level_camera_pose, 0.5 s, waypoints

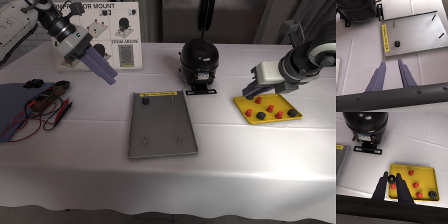R 270 311 422, -4 81 58, 100 -1 8, 24. L -196 297 490, 54 84 4, 7 0 -100, 36. Base. Head 3 44. Camera 1167, 0 69 72, 100 0 0
R567578356496581558600499508024 L451574372554584504507500400036 B500500500 E500500

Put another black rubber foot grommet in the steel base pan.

R523576332466582547581500559022
